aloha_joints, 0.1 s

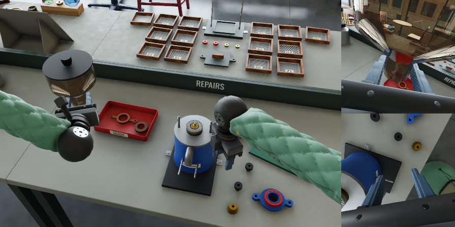R joints 122 53 -118 115 -75 80 -71, 699 -269 202, 1 0 -100, -80 -60 -1, 52. L joints 133 36 -122 137 -138 109 -58, 669 179 371, 86 48 -16, 49 -87 0, 47. Torso joints 506. Base. Camera 102 -318 1016, 65 24 -72, 31 -95 -4
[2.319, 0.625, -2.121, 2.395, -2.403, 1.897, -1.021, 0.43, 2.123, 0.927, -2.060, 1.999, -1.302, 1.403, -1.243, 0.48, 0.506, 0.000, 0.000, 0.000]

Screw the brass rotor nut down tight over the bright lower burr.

[2.320, 0.625, -2.121, 2.395, -2.403, 1.899, -1.021, 0.34, 2.087, 0.985, -2.096, 2.056, -1.371, 1.362, -1.377, 0.48, 0.506, 0.000, 0.000, 0.000]
